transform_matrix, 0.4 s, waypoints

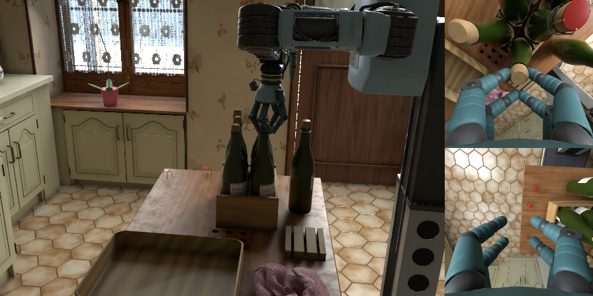R 308 -441 393, 0 0 -100, -10 99 0, 33, tips 19 -25 131, 19 25 131, -19 25 131, -19 -25 131. L 336 -15 313, 1 3 -100, -73 -68 -2, 20, tips 19 18 130, 19 -18 130, -19 -6 126, -19 5 126. Base. Camera 245 1291 724, 16 -93 -34, -98 -17 1
right matrix: -0.995 -0.103 0.002 0.308 -0.103 0.995 0.001 -0.441 -0.002 0.001 -1.000 0.393; gripper: 0.033; thumb: 0.019 -0.025 0.131; index: 0.019 0.025 0.131; middle: -0.019 0.025 0.131; ring: -0.019 -0.025 0.131
left matrix: 0.682 -0.732 0.008 0.336 -0.732 -0.681 0.026 -0.015 -0.014 -0.023 -1.000 0.313; gripper: 0.020; thumb: 0.019 0.018 0.130; index: 0.019 -0.018 0.130; middle: -0.019 -0.006 0.126; ring: -0.019 0.005 0.126
base: 0.000 0.000 0.000

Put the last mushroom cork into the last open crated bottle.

right matrix: -0.995 -0.096 0.003 0.308 -0.096 0.995 -0.002 -0.441 -0.003 -0.003 -1.000 0.393
left matrix: 0.681 -0.732 0.009 0.337 -0.732 -0.681 0.024 -0.016 -0.012 -0.023 -1.000 0.310; gripper: 0.028; thumb: 0.019 0.023 0.130; index: 0.019 -0.023 0.131; middle: -0.019 -0.011 0.126; ring: -0.019 0.010 0.126
